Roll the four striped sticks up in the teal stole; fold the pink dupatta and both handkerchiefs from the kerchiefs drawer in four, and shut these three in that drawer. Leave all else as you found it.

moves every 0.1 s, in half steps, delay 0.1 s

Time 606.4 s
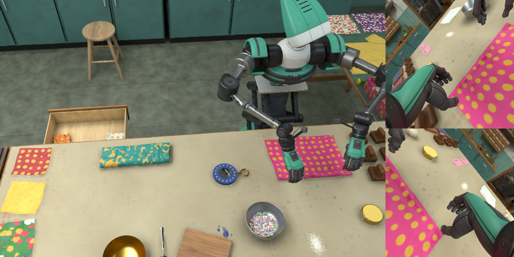C549 R621830478500600500549500413046t515517625i521577626m504577625r488578622l472579609e547776558 L685828495500600499528501596046t515484624i521423625m504422626r488422622l473420609e745776586

R513496520500468498500 L480498550502532500500
R515500520502470500500 L475500548502532502500
R517500518502470500500 L475500547500532502500
R519502517500470500500e506502497 L475500547500530500500
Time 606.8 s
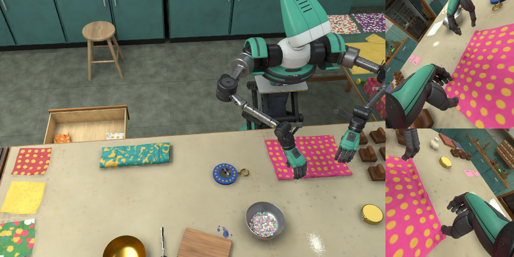C549 R624829482500600500568500427046t515517625i521577626m504577625r488578622l472579609e546777558 L681828506500600500550500587046t515484624i521423625m504422626r488422622l473420609e749776590

R519502517500468500500 L473500545502530500500
R521500517500468500500 L471500545502532500500
R523502517500470500500 L468502543500532502500
R525502516500470500500 L468502542500530502500
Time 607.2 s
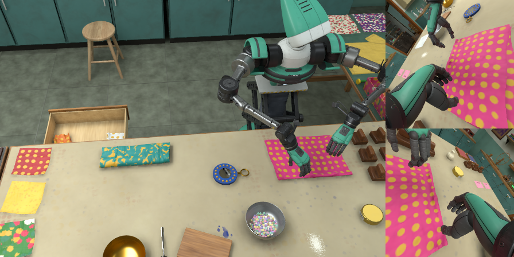C549 R628829486500600500583500445046t515517625i521577626m504577625r488578622l472579609e548778557 L675828516500600500569500573046t515484624i521423625m504422626r488422622l473420609e751777593

R527502518500468500500 L468502540502530500500e497498496
R527502518500468500500 L467504536502532500500
R529502518500470500500 L465504532500532502500
R531506517502470500500 L462506530500530502500
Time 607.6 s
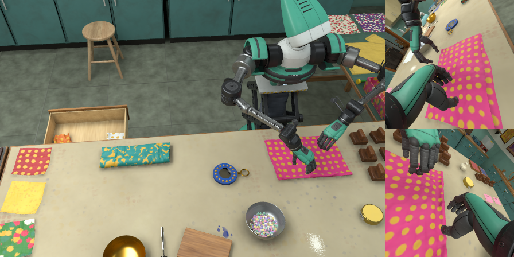C549 R634830490500600500594500466046t515517625i521577626m504577625r488578622l472579609e552781555 L668829524500600500584500555046t515484624i521423625m504422626r488422622l473420609e751778593

R535510519502470500500 L460508527500530500500
R540512520500470498500 L455512525500532500500
R544516519500470498500e539508490 L451516522500532502500
R544518519500470500500 L451518520500530502500
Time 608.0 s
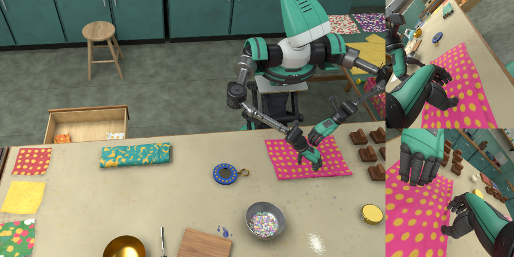C549 R642832493500600500599500488046t515517625i521577626m504577625r488578622l472579609e559784553 L659831530500600500594500533046t515484624i521423625m504422626r488422622l473420609e748780589

R543516517500472500500 L454518517498526500500
R535516515500478498500 L463514512498520500500
R524512510500486498500 L475510508500514500500
R511504504500494500500 L486504504500508500500
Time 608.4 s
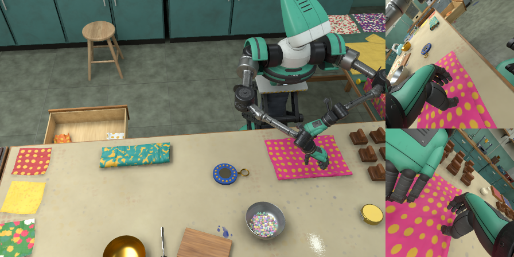C549 R651836497501600500600499508046t515517625i521577626m504577625r488578622l472579609e568786551 L649835534499600499599501514046t515484624i521423625m504422626r488422622l473420609e742783583

R505500503
hold
hold
R498502500 L500504500
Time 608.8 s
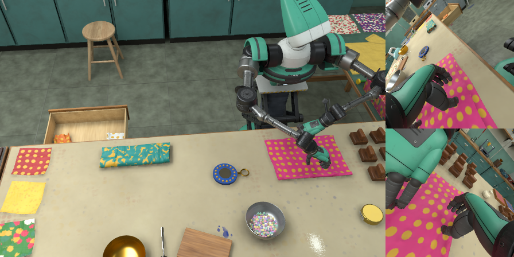C549 R652837498501600500599499511046t515517625i521577626m504577625r488578622l472579609e570786551 L648835534500600499599501511046t515484624i521423625m504422626r488422622l473420609e741783582

R498506500 L496506499
R498510502 L493510497e495496495
R499514504 L493514497
R499516504 L494516499500500498500
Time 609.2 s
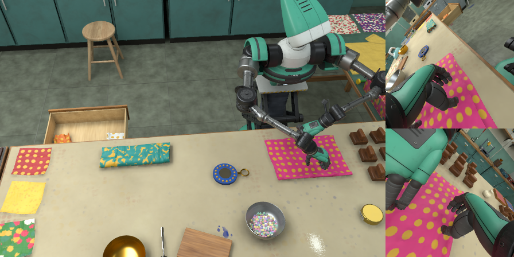C549 R652838498501600500599499511046t515517625i521577626m504577625r488578622l472579609e570787551 L647837534499600499599501511046t515484624i521423625m504422626r488422622l473420609e740783582

R501518504 L496518501
R500518502 L498518500
R500518502 L500518500
R500516500 L500518500
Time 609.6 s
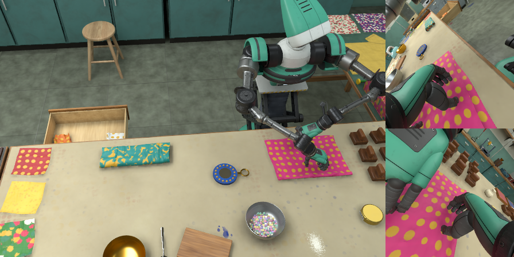C549 R652842499501600500599499511046t515517625i521577626m504577625r488578622l472579609e569789551 L646841534500600499599500511046t515484624i521423625m504422626r488422622l473420609e739785581

R500516500 L500518500
R500512500 L500514500
R500508500 L500508500
hold
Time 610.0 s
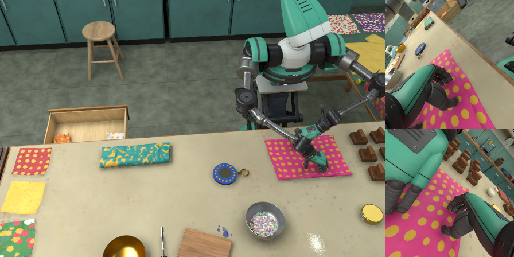C549 R652845499501600500599499511046t515516625i521577626m504577625r488578622l472579609e570791551 L646844534500600499599500511046t515484624i521423625m504423625r488422622l473420609e739786581

Li500499500
hold
Lt500499500
hold
R500506500500500498500t500500499 L502506500502500500500
R498508500501500496500 L502506500502500502500i500498501
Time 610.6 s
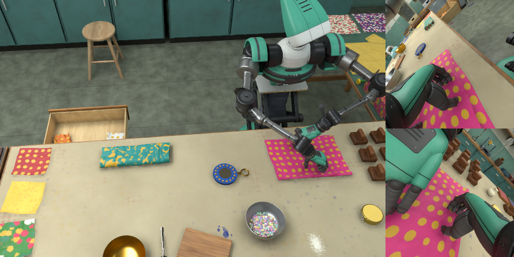C549 R652845499501600500599499511046t515516625i521577626m504577625r488578622l472579609e570791551 L646844534500600499599500511046t515484624i521423625m504423625r488422622l473420609e739786581

R498508498501500496500
Rt501501500i500501499
Ri500501500 L500508500500500500500
R500506500t501501501
Rt500503501i500498500m500498500r500497500l500498500 Lt500497500i500503500m500503500r500503500l500503500
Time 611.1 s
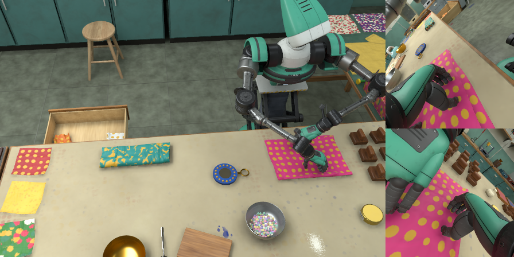C549 R652845499502600500599498511047t515516624i521578625m504577625r488578622l472579609e569791551 L646844534499600499599501511046t515484624i521423626m504423625r488422622l473420609e739787581

Rt500505501i500495500m500495500r500495500l500496500 Lt500495500i500506500m500505500r500505500l500505500
Ri500495500r500495500l500496500 Lm500505500r500506500l500505500
Rt500505500i500495500m500495500r500494500l500496500 Lt500495500i500507500m500505500r500506500l500505500
Rt500506500i500495500m500495500r500494500l500495500 Lt500496500i500507500m500505500r500506500l500505500
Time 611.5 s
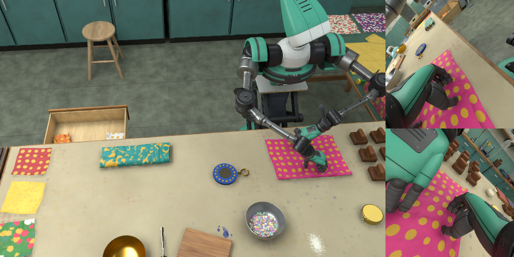C549 R652845499502600500599498511042t515517625i521574625m504573625r488574622l472576609e569791551 L646844534499600499599501511040t515482624i521427626m504427625r488427622l473425609e739787581

Ri500495500m500495500r500494500 Lt500495500i500507500m500505500r500506500l500505500
Rt501506500i500495500m500495500r500494500l500495500 Lt500495500i500507500m500505500r500506500l500505500
Rt501507499i500495500m500495500r500494500l500495500 Lt500495500i500507499m500505500r500506500l500505500
Rt501507499i500495500m500495500r500494500l500495500 Lt500495500i500508499m500505500r500506500l500505500
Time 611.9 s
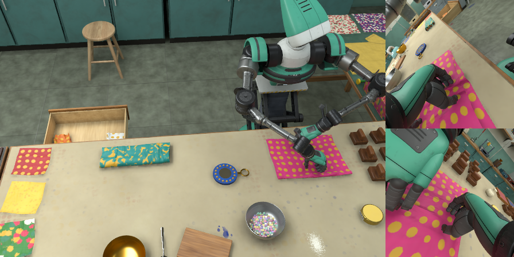C549 R652845499502600500599498511033t514520625i521567625m504567625r488566622l472571609e569791551 L646844534499600499599501511030t515478625i521434626m504433625r488435622l472431609e739787581

Rt500507500i500495500m500495500r500494500l500495500 Lt500494500i500507500m500505500r500506500l500505500
Ri500495500m500495500r500494500l500494500 Lt500494500i500505500m500505500r500506500l500505500
Rt500505500i500495500m500495500r500494500l500494500 Lt500493500i500506500m500505500r500506500l500505500
Rt500507500i500495500m500495500r500494499l500494500 Lt500493500i500506500m500505500r500506499l500505500
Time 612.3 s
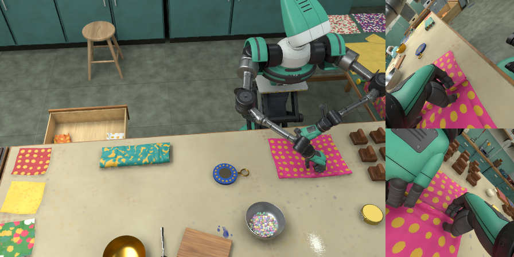C549 R652845499502600500599498511021t515525625i521561625m504560625r488558622l472564609e569791551 L646844534499600499599501511018t515474625i521442626m504439625r488442622l472437609e739787581

Rt501507500i500495500m500495500r500494499l501494500 Lt501493500i500506500m500505500r500506499l500505500
Rt501507500i500494500m500495500r500495500l501494500 Lt501492500i500507499m500505500r500505500l500505500
Rt500508500i500494500m500495500r500496500l500494500 Lt501492499i500506498m500506499r500505500l500505500
Rt500508499i500494499m500495500r500496500l500494500 Lt501491499m500506500l500505500
